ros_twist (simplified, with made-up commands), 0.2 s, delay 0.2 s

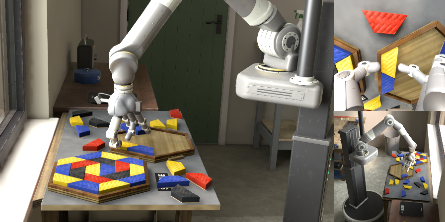R 466 369 883, 0 -6 -100, -4 -100 6, 43, tips 0 -34 158, 30 120 161, 0 32 160, -30 120 161. Base. Camera -270 1809 1465, 36 -89 -28, -92 -39 5

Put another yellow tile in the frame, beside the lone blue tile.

twist: {linear: {x: 0.149, y: -0.089, z: 0.054}, angular: {x: -0.01, y: -0.01, z: -0.36}}
gripper: {position: 0.043}
thumb: {thumb_x: 0.000, thumb_y: 0.000, thumb_z: 0.000}
index: {index_x: 0.000, index_y: 0.000, index_z: 0.000}
middle: {middle_x: 0.000, middle_y: 0.000, middle_z: 0.000}
ring: {ring_x: 0.000, ring_y: 0.000, ring_z: 0.000}
cmd_vel: {linear: {x: 0.000, y: 0.000}, angular: {z: 0.00}}
